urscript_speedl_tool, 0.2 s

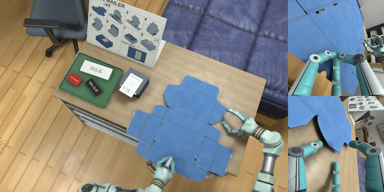R 432 1277 351, -66 40 64, 46 -46 76, 75, tips 0 -45 146, 39 23 147, -39 23 146. L 126 1302 136, 42 51 75, 25 -86 45, 0, tips 0 8 144, 5 -2 143, -6 -3 143. Base. Camera 2052, 0 94 34, 100 0 0

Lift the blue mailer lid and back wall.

speedl(in_tool([0.047, -0.010, 0.081, 0.00, 0.00, 0.00]), a=5) # right
rq_move(122) # right
set_thumb([0.000, 0.000, 0.000]) # right
set_index([0.000, 0.000, 0.000]) # right
set_middle([0.000, 0.000, 0.000]) # right
speedl(in_tool([-0.001, -0.005, 0.005, 0.00, 0.00, 0.00]), a=5) # left
rq_move(255) # left
set_thumb([0.000, 0.019, 0.012]) # left
set_index([0.023, -0.011, 0.019]) # left
set_middle([-0.023, -0.014, 0.020]) # left
set_base([0.000, 0.000, 0.00])
